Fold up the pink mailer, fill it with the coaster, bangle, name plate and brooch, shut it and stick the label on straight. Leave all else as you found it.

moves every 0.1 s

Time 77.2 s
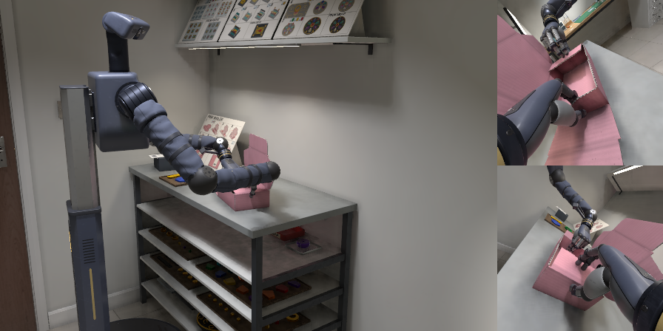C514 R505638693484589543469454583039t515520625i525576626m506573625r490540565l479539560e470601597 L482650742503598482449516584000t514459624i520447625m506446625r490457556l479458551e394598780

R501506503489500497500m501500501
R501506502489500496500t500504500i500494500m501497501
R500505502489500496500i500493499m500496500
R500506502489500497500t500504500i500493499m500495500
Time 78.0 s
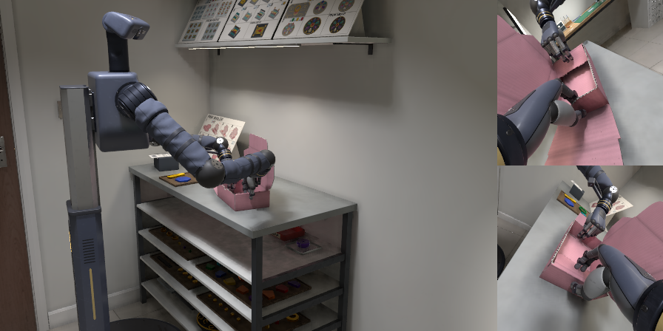C514 R505642693494598518466481592027t515526623i524567625m506569625r490540565l479539559e476596599 L482650742502598482449516584000t514459624i520447625m506446625r490457556l479458551e394598780

R502508500497500500500
R501508500497500500500t500503500m500498500l500501499
R501508500498500499500t500502500r500500499
R502507500498500499500i500498500
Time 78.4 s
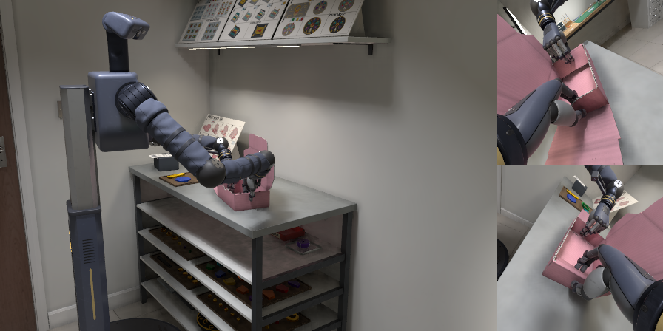C514 R505644693495599514465485593024t515527623i523566624m506567624r490540564l478540557e476596599 L482650742502598482449516584000t514459624i520447625m506446625r490457556l479458551e394598780

R502507499498500499500
R501507499498500500500
R501506499497500500500
R502505499
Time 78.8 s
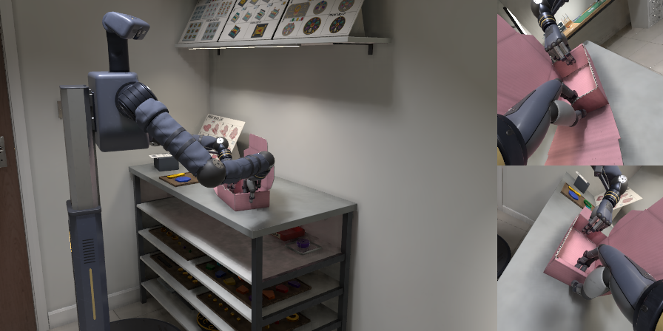C514 R505646692496599511465488593024t515528623i523566625m506567624r490540563l478540557e476596600 L482650742502598482449516584000t514459624i520447625m506446625r490457556l479458551e394598780

R502505499499500499500t500504499i500495499m500497499
Rt500506499i500496499r499501499l501500499
Rt501507499i500495499
Rt501507499m500497500r500500498
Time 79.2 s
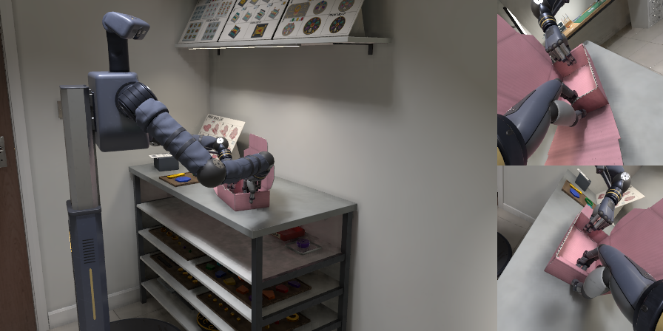C514 R505647692497599510465489593019t515530623i524564624m506566624r490541562l479540556e476596600 L482650742502598482449516584000t514459624i520447625m506446625r490457556l479458551e394598780

Rt501508498i499495499m500497499l500500499
Rt501509498i499494499m500496499r500500499
Rt501510498i499493499m499495499r500501499l500500499
Rt501511497 Lt503471485
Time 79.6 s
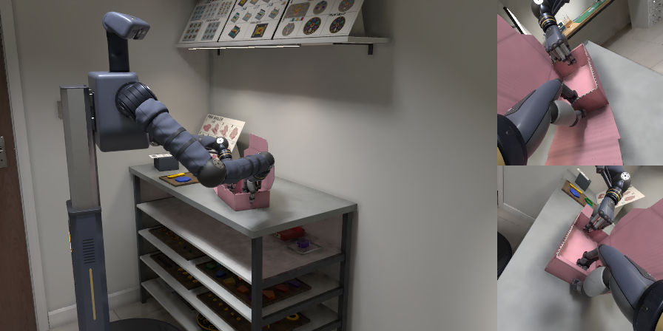C514 R505647692497599510465490593016t515532623i524562625m506564624r490541561l479540555e476596600 L482650742502598482448516584000t513459624i520447625m506446625r490457556l479458551e394598780

R502502501499500500500t501513496i499492498m500494498r500501499 L500503501
R503502502498499500500t501515495i499491497m500493497l500500499 L500501501
Rt501516495i499490497r500500499 L500500501
Rt501517495i498490497m499493498
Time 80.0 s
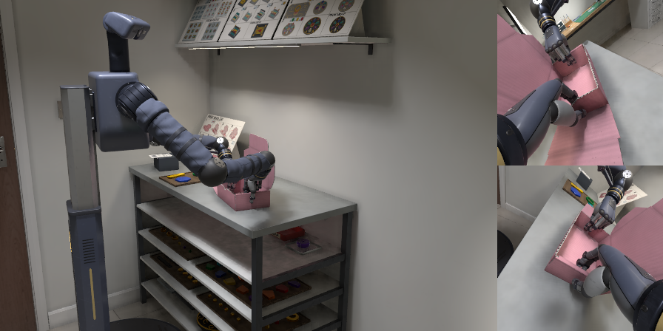C514 R506647692497600508464491593015t515532623i524562625m506563624r490542560l478540554e477595601 L482650742501598482448516584000t513459624i520447625m506446625r490457556l479458551e394598780

Rt502518494i498489497m499492498r500500499l500501499
Rt502520493
R501502500
Rt502522492i498488496m500491496r500501499l501500499
R501503500
R502506499498500499500t502524491i498487495m500490496r499501498
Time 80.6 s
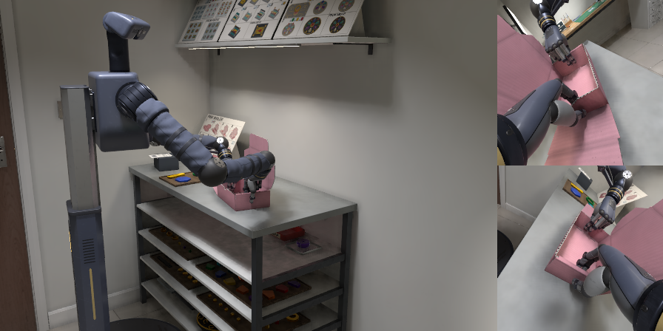C514 R506647692497600508464491593015t515532623i523562625m506562624r490542559l479541553e477595601 L482650742501598482448516584000t513459624i520447625m506446625r490457556l479458551e394598780

R503510498496500498500l500501499
R503513498494500498500t502522492m499491497r500500498
R503516498493500498500t502521492i498488496m499491496l500501499
R503519498493500498500i498489497l500500499
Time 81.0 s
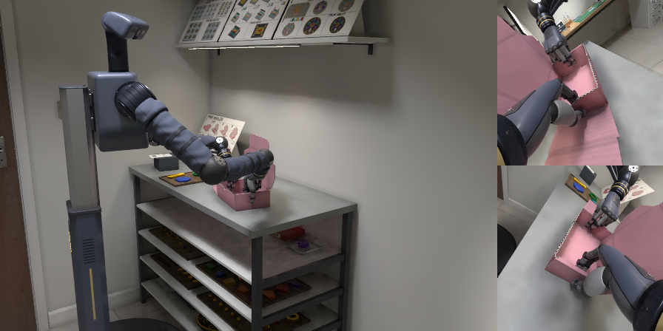C514 R506647692500600502464498593015t516532623i523561624m506562624r490543557l478542552e478595603 L481649742501598482448516584000t513459624i520447625m506447625r490457556l479458551e394598780

R503522497494500498500t502521493m500492497r500501499
R503524497494500499500t502521493i499490497
R503523496494500500500e501501504
hold
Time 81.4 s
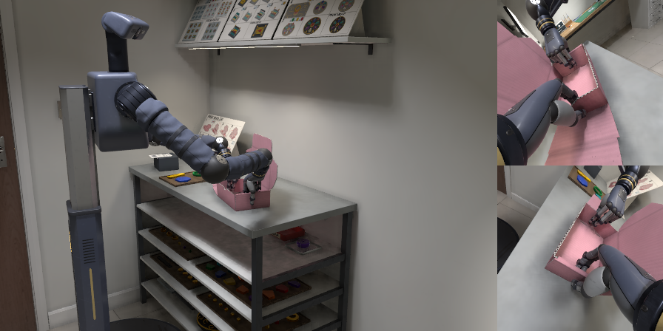C514 R506649693502600497464503593018t516530624i524562625m507563623r490543556l478542551e479594605 L481649742502598482448516584000t513459624i520447625m506447625r490457556l479458551e394598780

hold
R502519494497500500500
hold
hold
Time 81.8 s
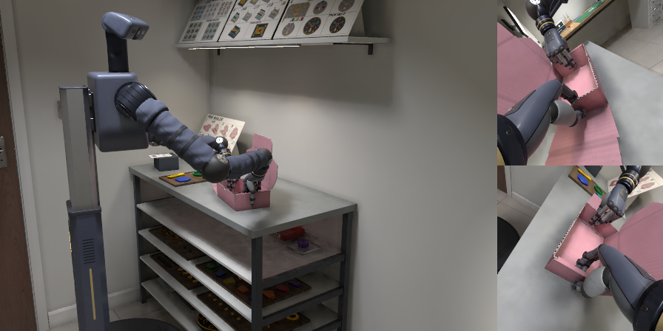C514 R506649693502600497464504593018t516529624i524562624m507563623r490543556l478542551e480594605 L481649742502598482448516584000t513459624i520447625m506447625r490457556l479458551e394598780

R503512492504500503500t502530488i498486495m499488496
R504505491510500505500t503532487i497485495m499487496
R503500493507500504500m499486495
R502496495i497484494
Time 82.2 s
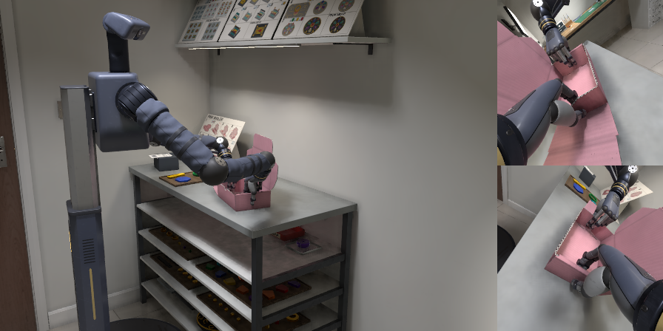C514 R507648692498600506463494593017t516531624i523562625m506563625r490544556l478542551e478595602 L482649742501598482448516584000t513459624i520447626m506447625r490457556l479458551e394598780

R501496498
R501496501501500500500
R500498501
hold
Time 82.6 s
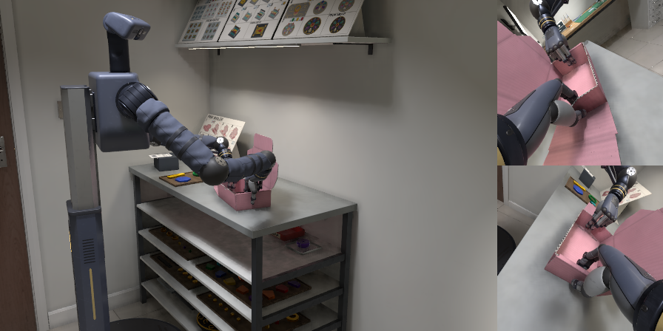C514 R507647691498600506463494593016t516530624i523561625m506562625r490544556l478542551e478595601 L482649742501598482448516584000t514459624i520447626m505447625r490457556l479458551e394598780

hold
hold
hold
R499499500
hold
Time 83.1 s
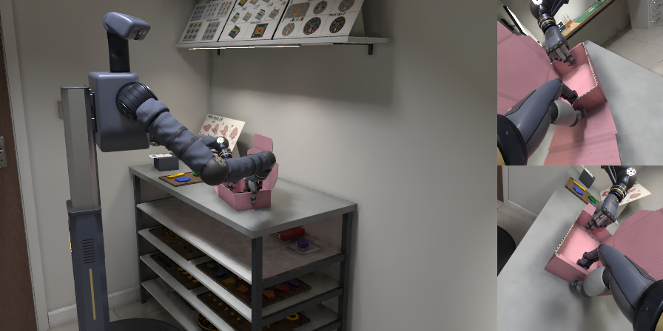C514 R507647691498600506463494593016t516531624i523561625m506562625r490544556l478542551e478594601 L482649742501598482448516584000t514459624i520447626m505447625r490457556l479458551e394598780

hold
Lt502471486i499518491l500500499
hold
Li498517492
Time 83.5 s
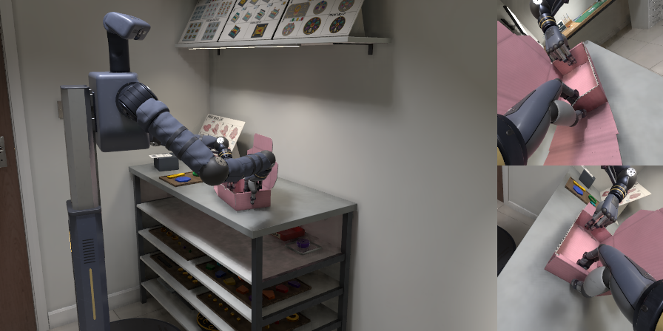C514 R507647691498600506463494593016t516531624i523561625m506562625r490544556l478542551e478594601 L482649742501598482448516584000t515459624i525447625m506448625r490457556l478458550e394598780

R500501500t502528488i499486495m499489494 Li497513495
R500504500499501500500t501526490i499487496m499490495 Li496511496
R500507500498501500500t501525491i499488496 Li495509496m499516490
R500508501496500499500t501523491i498489496m500491495 Li495512495
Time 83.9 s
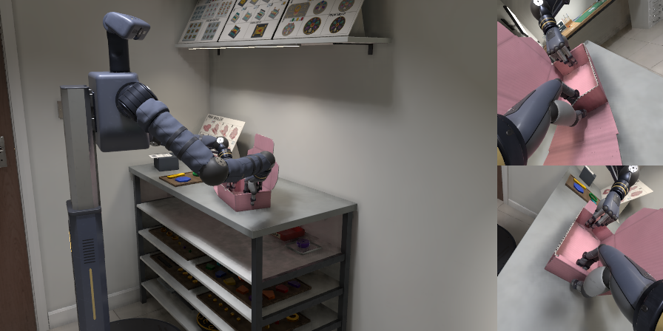C514 R507648691499600504464496593016t516530624i524561625m506562624r490544555l478542551e478595601 L482649742501598482448516584000t515459624i526447626m506448625r490457555l478458550e394598780

R499510501494500498500t501523492m500491496
R499513501494500498500t501522492i498490497m500492497
R500515500495500499500 Li496514494m499517490
R500517500495500499500t502523492
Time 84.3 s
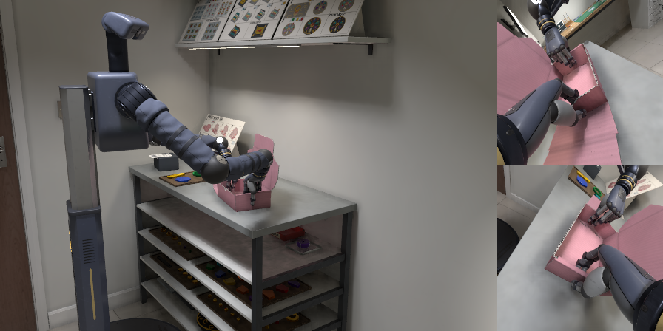C514 R506649692502600498464502593017t516529624i524560624m506561623r490544556l478542551e479594604 L481649742501598482448516584000t514459624i525447626m505448625r490457555l478458550e394598780

R500518499495500500500
Lt502471485m500516490
R500517498
R500517497498499500500
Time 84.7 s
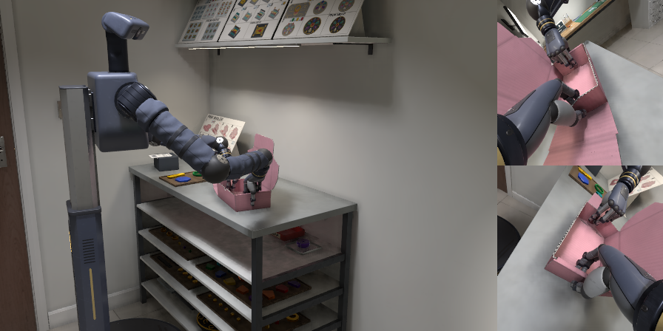C514 R506649692502600496464505593018t516528624i523560624m506561623r490544555l478542551e479594605 L481649742501598482448516584000t514459624i526447626m504448625r490457555l478458550e394598780

Lt502471486m500515491
hold
hold
R501509493505500504500t502528490i498489496m499492497 Lt502471486i494514494m498518489
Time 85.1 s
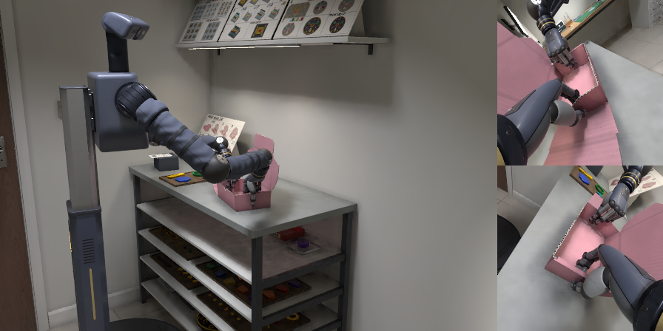C514 R506649692502600497463503593018t516528624i523560624m506561623r490544556l478542551e479594605 L482649742502598482448516584000t515459624i526447626m508448625r490457555l478458550e394598780

R503502489510500506500t503533487i498487495m499489496
R503497491507501504500i498486494 L501502500i495516493
R501494495503501502500t503533486i498485494 Li496519491m500515491
R500494499m500489495
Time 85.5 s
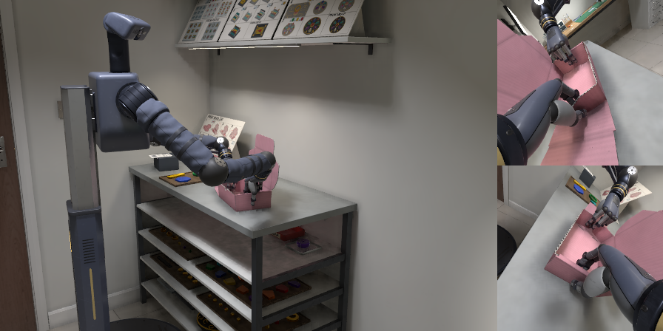C514 R507648690498600506463494593016t516529624i524560625m505560624r490544556l478542551e478595600 L482649742501598482448516584000t515459624i527447626m504449624r490457555l478458550e394598780

Li494516493m500513493
R501498500
Lt501470485m500514492
Li496518491m496517488
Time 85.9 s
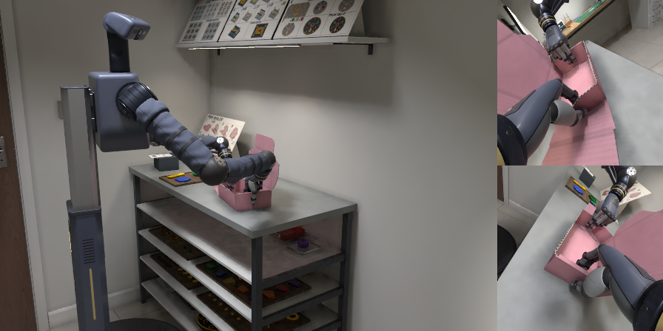C514 R507647690498600505463494593016t516529624i524560625m506560624r490544556l478542551e478594600 L482649742501598482448516584000t516459624i522446626m506449625r490457555l478458550e394598780

Li497519491m497517489
Li496518491m500513492
Li494516493m500512493
R500500500t503531487i497487495m500490495 Li496518492
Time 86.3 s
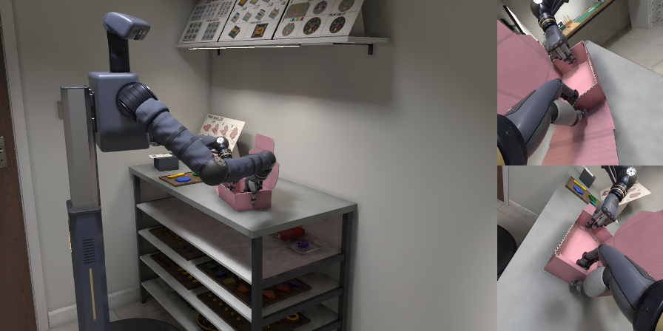C514 R507647690498600506463494593016t516529624i524560625m506560624r490544556l478542551e478594600 L482649742501598482448516584000t516459624i524446626m504449624r490457555l478458550e394598780

R500504500t502529489i498488496m500491496
R500508501499501500500t502527490i498489496m500492496 Li497520491m501511494
R500508502496500499500t502526491m499493497 Li501523488
R499508502495500499500t502525491i498490496
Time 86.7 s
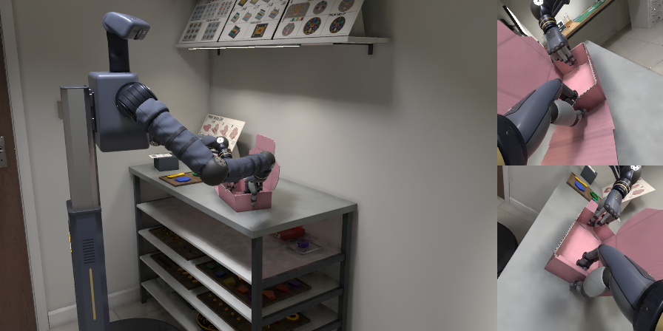C514 R507649690499600503464497593016t516529624i524560625m507560623r490544555l478542551e478594601 L482649742501598482448516584000t515459624i521446626m502449624r490457555l478458550e394598780

R499511501494500499500t502524491m499493497 Lt501471485i497520490m503509495
R499514500494500498500i498491497 Lt498470485i496517492m503508496
R500516499495500499500t502524492i499492498m500494498
R500517499495500500500i499492498 Lt496471485i495517492m501511493
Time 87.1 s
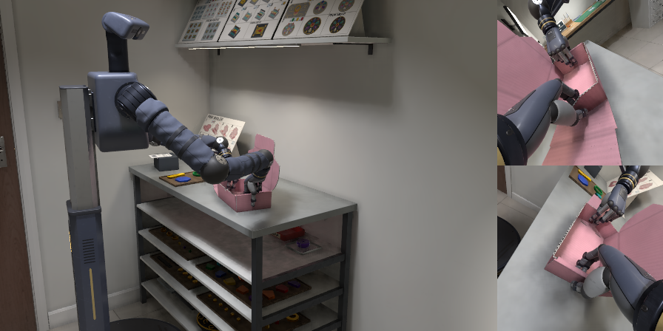C514 R507649691502600497464503593017t516527624i523559624m506560623r490544555l478542551e479594603 L482649742502598482448516584000t518459624i525446626m505449625r490457555l478458550e394598780

R500517498496500500500
Li493516493m499513492
Lt495470485i491513495m497514492
hold
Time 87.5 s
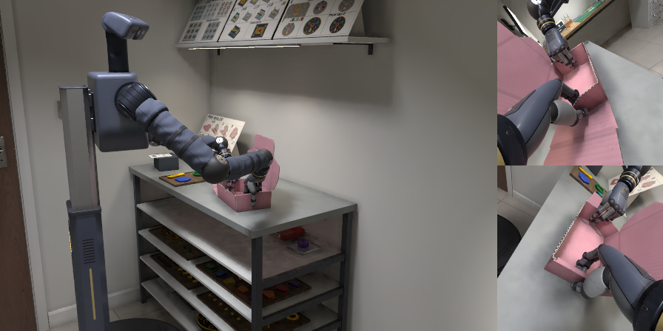C514 R507649691503600496464505593018t516527624i524559624m506561623r490544555l478542551e479594604 L481649742501598482448516584000t517459624i524446626m506449624r490457555l478458550e394598780

Lt496471485i495518491m498513492
Li495519491m500512493
R500515497t502528490i498490496m499492497 Li497521490
R500509497t503533487i498488495m499490496 L504500501t496471486i499522489
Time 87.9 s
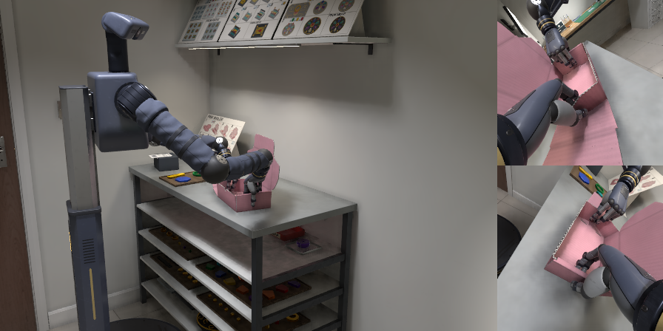C514 R507649691503600496464505593017t516528624i523559624m506561623r490544555l478542551e479594604 L481649742501598482448516584000t518459624i524446626m503449624r490457555l478458550e394598780

R500502497500499501500t503534486i498487495m499489496 L503499501i496519491m502510494
R500500496505499503500 L502499499t494471485i495518491m502509495
R501499496510500505500 L501498497i494517492
R501499495513500506500 L501499495i494515493m498512493
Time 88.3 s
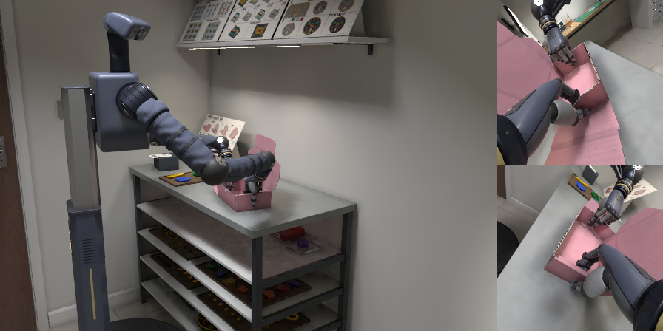C514 R507648690498600505463495593015t516528624i524558624m505559623r490544556l478542551e478595601 L482649741501598482448516584000t519459624i527447626m506449624r490457555l478458550e394598780

R501500494515500506500 L502500494
R502502494516501507500 L502501495t492470485m499511494
R502502495515501507500 L502501496t491474487i496517492m500510495r500499500
R501503496509501505500t503535485i498490496m500493496e494504497 L502501497t492472485i496519491m500512493
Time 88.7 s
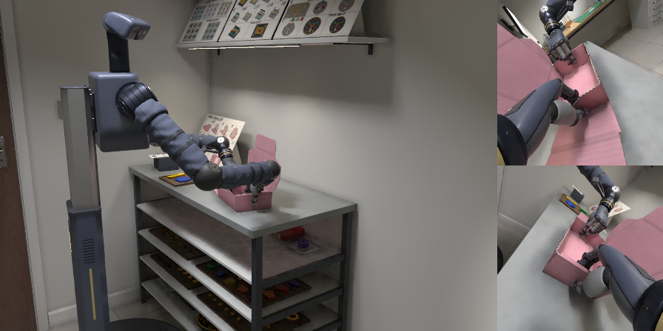C514 R507647689491596526463473589014t515528624i523557624m505558623r490544556l478542551e474598597 L483649739501598482448516584000t518459624i525447626m506448625r490457555l478458550e395598779

Re499500499 Li496518491
L500501500t491476488i495514494m499511494
hold
Lt494475488i497517492
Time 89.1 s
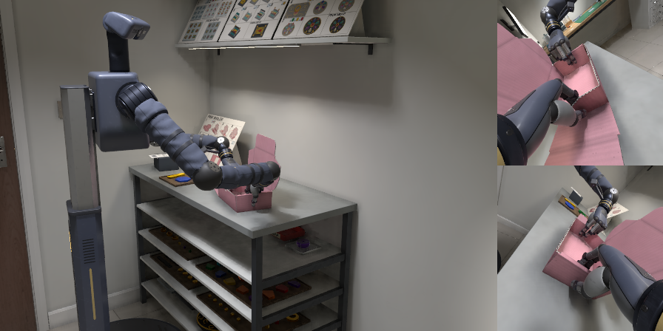C514 R507648689491596527464472589014t515528624i523557624m505558623r490545556l478542551e473597597 L483649739501598482448516584000t514459624i523447626m504447625r490457556l478458550e395598779

Li497517492
Lt495474487i496515493
Lt496470485i493512494m501513493
R500503498499501502500t502526491i498492497m500494497 Li493513494
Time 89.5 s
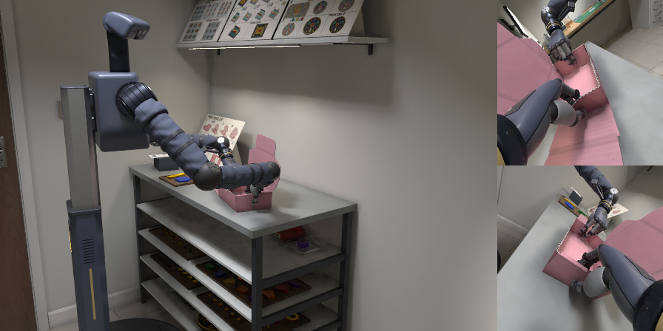C514 R507648689491596527464472589014t515528624i523557624m506558623r490545556l478542551e473598597 L483649739501598482448516584000t514459624i525447625m503447625r490457556l478458550e395598779

R500501499493501500500t501509498i499497499m500498499 L502501500500501500500i494515493
R500500500487502497500t500499500i500501500m500501500r500500501 L504500498t497472486i495517492
R499500500488502496500t500497500i501502500m500502500r500500501 L504500497500501500500
R499499501491501495500t500497500 L502500498t498471485i493514493
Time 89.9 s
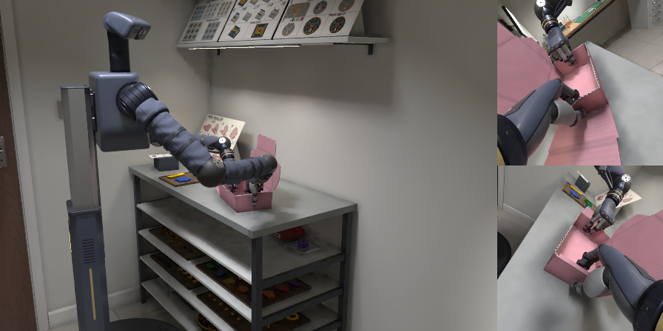C514 R507648688497599511464489593019t515526624i524560624m506560623r490544557l478542551e476595597 L484649738501598482449516584000t512459624i524447625m503447626r490457556l478458550e397598779

R498500502493500494500m500501500 L501499498i495517492
R497500502493500493500t500499500i500501500m500501500 L500500498
R497502502490500492500t500499500m500501500 L500502499
R498503503488500490500t500499499i499501499m500502500 L500504499t501472486i497519491m502515491
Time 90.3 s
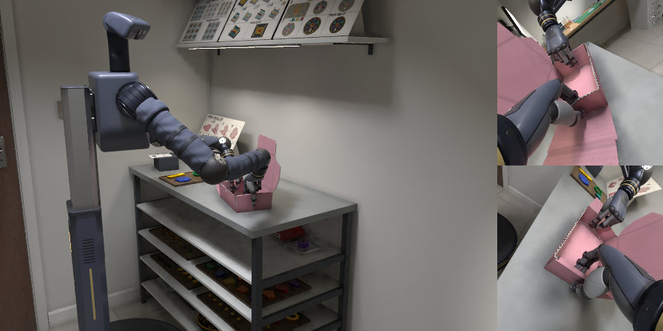C514 R507648689510600498464506593023t515523624i524562625m506562623r490544557l478542551e478593598 L485649738501598482449516584000t511459624i521448625m503446626r490457556l478458550e397598778

R498504504488500492500m500501500 L500504500
R499505503488500495500 L500505500
R500505502492500497500t500502500i500504501m501503502r500496509l501497509 L499505501
R500505501t500509499i500501501m500500501r500496508l501498508
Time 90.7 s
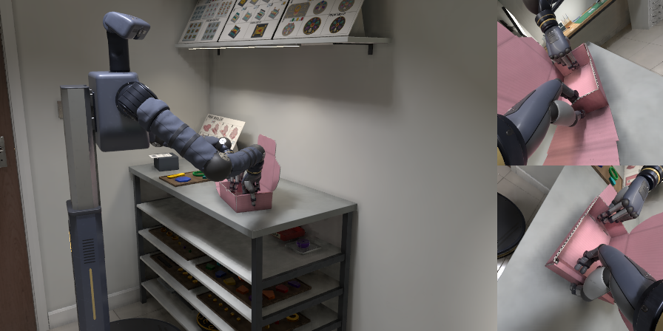C514 R507650689517597484465521591027t515522624i523565624m506564624r490541561l479539555e481592603 L485649738502598482449516584000t511459624i523448625m507446626r490457556l478458550e397598778

R500505500t501517497i500496500m500496499r500498504l501499504
R500505500t502524494i499489497m500490496r500500497l501501498 Lt503472486i496518491m497516490
R500504501t503529490i498486495m500487494r500500497
R500504500t503529489i498486495m499486494r500500497l500500498
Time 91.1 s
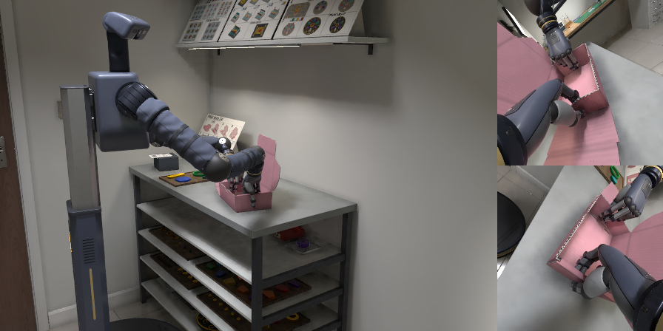C514 R507651689517597484465521591016t515529623i523560624m507561623r490541561l479540556e480592603 L485649738502598482449516584000t511459624i524449625m508447626r490457556l478458550e397598778

R500503499t503530489i498487496m499486494r500500497l500500498
R500502499501499501500l500500498 Lt504472486i496516492m497517490
R501501499502500501500m500491496r500501497l500501498
R501501498t504528489l500501498
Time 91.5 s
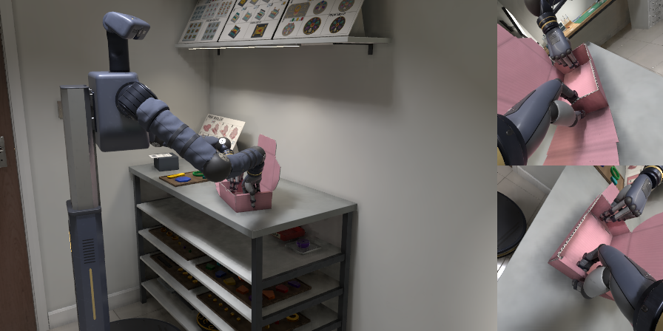C514 R507651688517597484465521591008t515532623i522555623m506555622r490543560l479540553e480592603 L485649738502598482449516584000t511459624i520448625m506446626r490457556l478458550e397598778

R501501498m500494497l500501498 Lt506471486i498519490m499516490
R501501498503500501500r500501498l500501498
hold
R501501499503501501500t503526489 Li496517492m500516491
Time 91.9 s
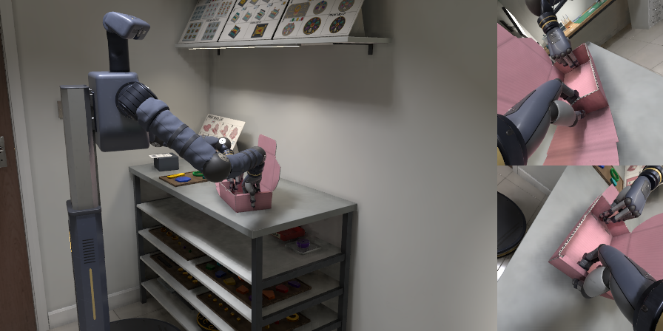C514 R507651688517598486464520591006t515533623i522554622m506554621r490546559l478541551e480592602 L485649738502598482449516584000t511459624i523449625m505447625r490457556l478458550e397598778

hold
Lt506471486i495516492
Li494515493m498517490
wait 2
R501503499 L499505500
R501505499 L499506500t506471486i493515492
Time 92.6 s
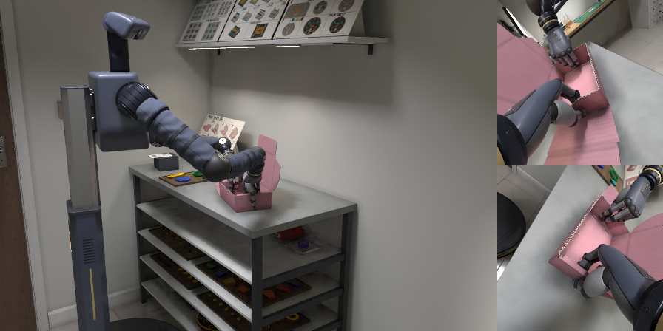C514 R507651688517598486464519591006t515533622i522554622m507554621r490546559l478542551e480592602 L485649738502598482449516584000t513459624i526449625m507447626r490457556l478458550e397598778

R501507499i500494497
R501509499m499495498
R501510499 Lt507471485m497518489
R501512498i499496498m499496498
